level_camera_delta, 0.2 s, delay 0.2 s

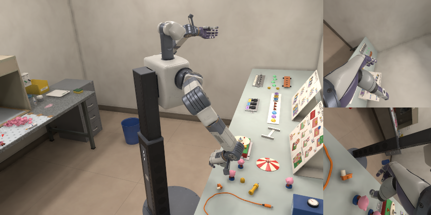R 232 910 1173, 26 88 41, -87 3 48, 30, tips 15 16 124, 15 78 125, 6 44 74, -10 40 66, -21 39 60. L 357 329 1958, 99 -3 -14, -14 -36 -92, 96, tips 15 12 123, 21 -106 124, 4 -106 125, -13 -107 122, -28 -104 102. Base. Camera 990, -3 42 91, 100 8 0

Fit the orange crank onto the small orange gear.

R456509431522561482501t500500500i500500500m500500500r500500500l500500499 L500500500 B500500500
